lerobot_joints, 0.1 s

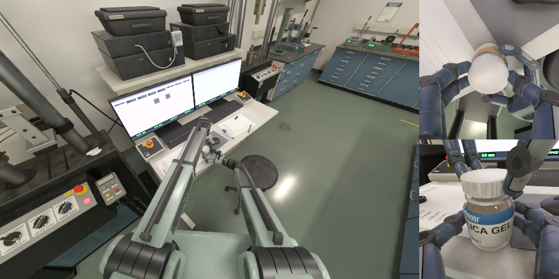R joints -3 58 177 101 -58 -33, 675 65 40, 49 86 -15, 87 -50 0, 57, tips 0 -37 145, 12 38 147, -12 38 147. L joints -9 85 219 0 -85 111, 679 69 94, 0 0 -100, 20 -98 0, 47, tips 0 32 145, 12 -31 146, -12 -32 147. Torso joints 615. Camera 41 5 857, 69 4 -72, 6 -100 0
{"right_j1.pos": -2.9, "right_j2.pos": 57.8, "right_j3.pos": 176.7, "right_j4.pos": 100.7, "right_j5.pos": -57.9, "right_j6.pos": -33.0, "right_grip.pos": 45, "right_thumb_x.pos": 0.0, "right_thumb_y.pos": -36.7, "right_thumb_z.pos": 144.8, "right_index_x.pos": 11.5, "right_index_y.pos": 37.7, "right_index_z.pos": 146.6, "right_middle_x.pos": -11.5, "right_middle_y.pos": 37.6, "right_middle_z.pos": 146.7, "left_j1.pos": -9.2, "left_j2.pos": 85.0, "left_j3.pos": 218.9, "left_j4.pos": -0.2, "left_j5.pos": -84.9, "left_j6.pos": 110.6, "left_grip.pos": 37, "left_thumb_x.pos": 0.0, "left_thumb_y.pos": 32.1, "left_thumb_z.pos": 145.2, "left_index_x.pos": 11.5, "left_index_y.pos": -31.0, "left_index_z.pos": 146.4, "left_middle_x.pos": -11.5, "left_middle_y.pos": -32.3, "left_middle_z.pos": 146.6, "t1.pos": 615.2}

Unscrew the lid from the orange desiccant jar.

{"right_j1.pos": -2.9, "right_j2.pos": 57.8, "right_j3.pos": 176.8, "right_j4.pos": 100.8, "right_j5.pos": -57.8, "right_j6.pos": -33.0, "right_grip.pos": 34, "right_thumb_x.pos": 0.0, "right_thumb_y.pos": -11.6, "right_thumb_z.pos": 138.1, "right_index_x.pos": 11.5, "right_index_y.pos": 15.8, "right_index_z.pos": 141.8, "right_middle_x.pos": -11.5, "right_middle_y.pos": 15.7, "right_middle_z.pos": 141.8, "left_j1.pos": -9.1, "left_j2.pos": 85.1, "left_j3.pos": 219.2, "left_j4.pos": 0.0, "left_j5.pos": -85.0, "left_j6.pos": 142.4, "left_grip.pos": 25, "left_thumb_x.pos": 0.0, "left_thumb_y.pos": 6.7, "left_thumb_z.pos": 136.5, "left_index_x.pos": 11.5, "left_index_y.pos": -11.9, "left_index_z.pos": 141.4, "left_middle_x.pos": -11.5, "left_middle_y.pos": -10.5, "left_middle_z.pos": 140.6, "t1.pos": 615.3}
